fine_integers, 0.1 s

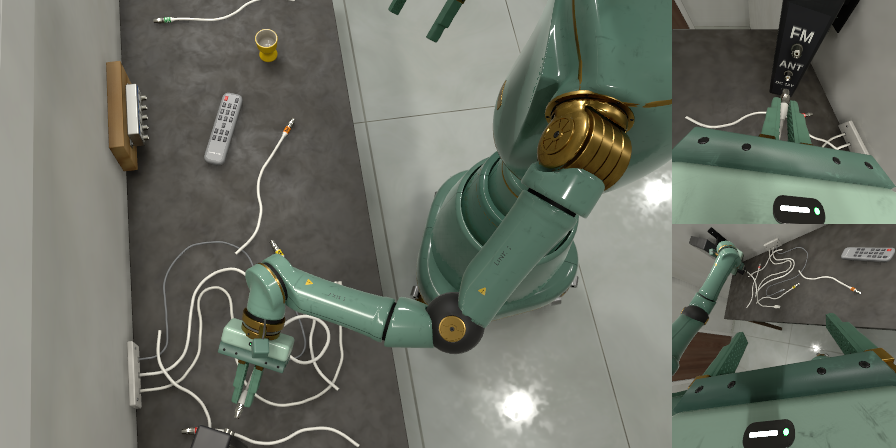R 337 16 1185, 29 73 -62, 65 -63 -43, 110. L 455 669 975, 4 82 -58, 100 -4 2, 11. Camera 276 784 2188, 9 -35 -93, -96 -26 1
33712,1600,118456,-22387,-7081,-7227,11000,45543,66893,97478,-16789,-16296,-8885,1104

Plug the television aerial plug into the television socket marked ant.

33707,1593,118457,-22383,-7087,-7225,11000,45542,68288,97452,-16688,-16155,-8941,12
